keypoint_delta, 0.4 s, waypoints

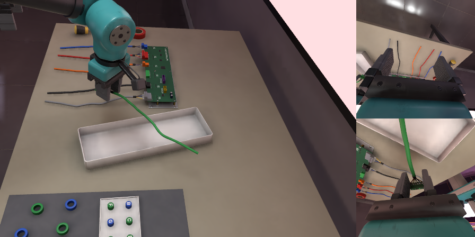R -123 526 634, -9 99 6, -52 1 -85, 30. L -415 451 826, 0 100 0, -19 0 98, 94. Camera 663, 7 69 72, 99 -11 0

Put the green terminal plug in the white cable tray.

R498504462475500467524500513 L500500500
